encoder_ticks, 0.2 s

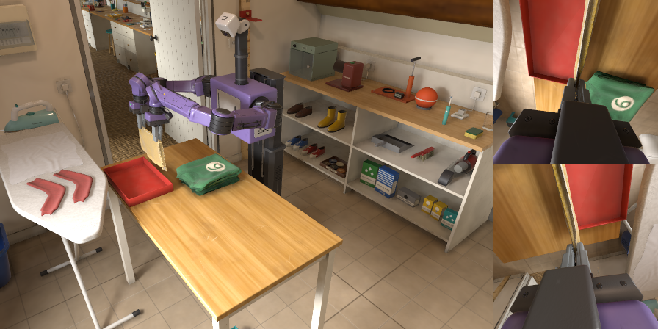R joints 83 49 116 106 -42 -138 17, 500 -201 1018, 11 0 -99, 99 0 11, 7. L joints 100 13 96 84 -46 -120 24, 500 -27 1019, 11 0 -99, -99 -1 -11, 8. Torso joints 701. Base. Camera 1084 1422 1763, -52 -69 -50, -80 60 0
2998,2600,3362,3253,1574,483,2242,7,3187,2191,3139,3009,1524,682,2316,8,701,0,0,2048

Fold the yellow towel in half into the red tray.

2983,2533,3382,3174,1520,473,2217,6,3173,2188,3148,2954,1483,681,2260,7,701,0,0,2048
